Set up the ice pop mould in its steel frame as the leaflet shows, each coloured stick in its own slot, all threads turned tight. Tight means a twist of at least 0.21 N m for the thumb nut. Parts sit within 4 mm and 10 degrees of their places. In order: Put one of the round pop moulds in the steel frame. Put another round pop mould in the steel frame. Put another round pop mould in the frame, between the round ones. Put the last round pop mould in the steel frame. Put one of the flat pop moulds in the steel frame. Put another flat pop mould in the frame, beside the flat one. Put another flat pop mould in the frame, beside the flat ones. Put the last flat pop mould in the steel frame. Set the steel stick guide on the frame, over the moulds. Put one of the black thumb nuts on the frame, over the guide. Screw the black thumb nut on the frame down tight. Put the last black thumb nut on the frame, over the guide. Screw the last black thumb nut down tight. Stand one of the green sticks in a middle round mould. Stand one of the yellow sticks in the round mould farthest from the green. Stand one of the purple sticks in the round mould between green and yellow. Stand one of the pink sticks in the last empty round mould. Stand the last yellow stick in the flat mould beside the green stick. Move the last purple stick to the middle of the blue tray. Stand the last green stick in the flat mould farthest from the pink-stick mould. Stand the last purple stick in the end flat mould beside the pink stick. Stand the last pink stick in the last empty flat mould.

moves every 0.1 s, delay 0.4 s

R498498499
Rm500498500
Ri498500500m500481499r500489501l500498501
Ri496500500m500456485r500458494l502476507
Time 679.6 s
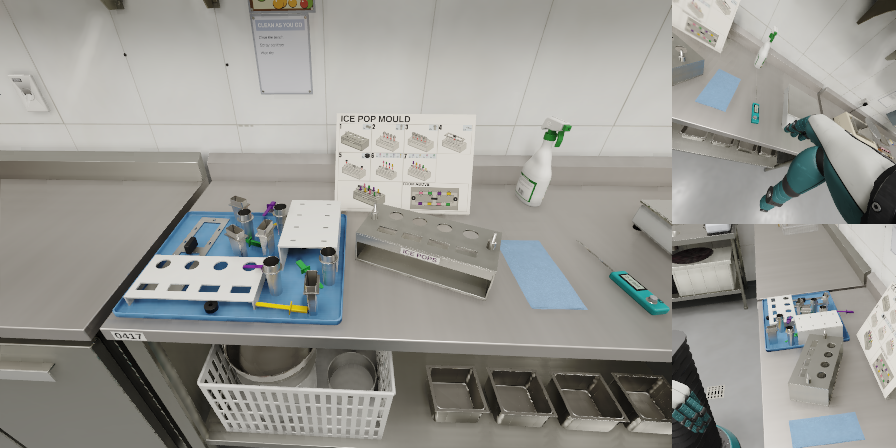C535 R657558303500600500535500594096t515488623i521606624m504606625r487607622l472604602e612572251 E520534

Ri495500500m502445462r502437467l506446496
Rm502460456r503450448l507439468
Ri498500500l505462455
Rl501489465
Rm500499494l500500486
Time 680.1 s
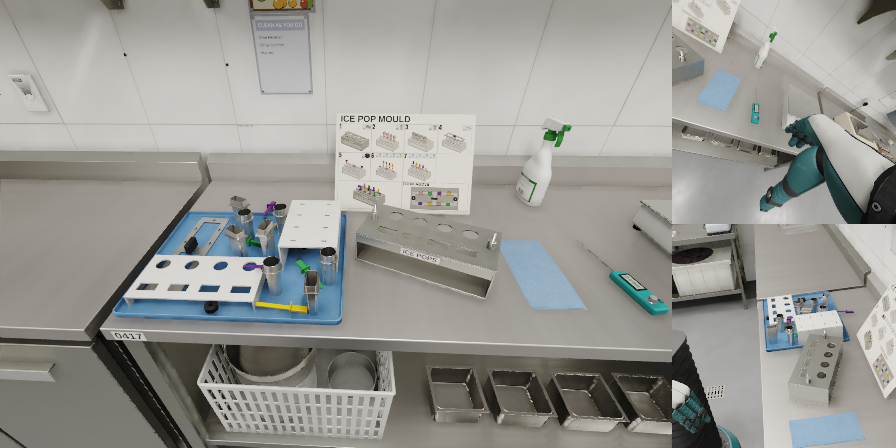C535 R657558303500600500535500594080t515488623i517606624m504561609r488562613l474576609e612572251 E520534

Rt500501500i500499500m500500495r500501495l500501494
R495504501500498500500t500512501i500489501
R489514503500495500500t500514501i500488501
R482526506500492500500t500515501i500485501r500500499
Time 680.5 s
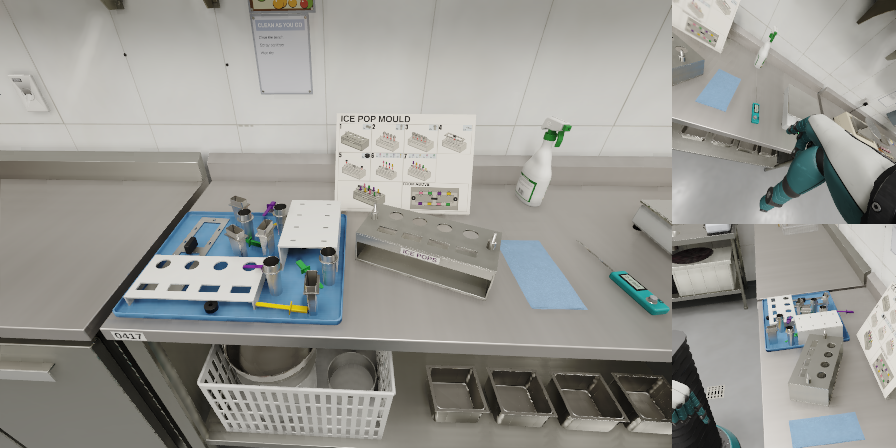C535 R657558303500600500535500594072t515488623i515605624m506543578r490539571l478538563e612572251 E520534

R475536508500489500500t500513500i500486500
R471543510500487500500t500513500i500487500
R470546510501487500500t500508500i500494500l500500499
R470545511501487500500t501522497i501481497m501500497r500500497l501501498
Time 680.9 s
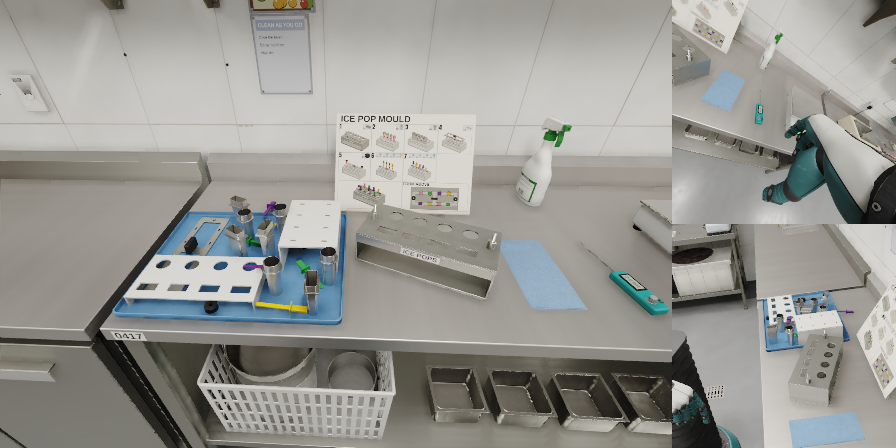C535 R653564305500600500529500596051t515502624i516592625m506544574r490540566l478539560e613577247 E520534

R470544511500487500500t500505500i500493500m501500500r500500499l501500500
R474538510500488501500t501519496i502481496m500500498r500500498l500501499
R481528507500491501500t499491501i499509501m500500502r500500502l500500501
R488515504501495500500
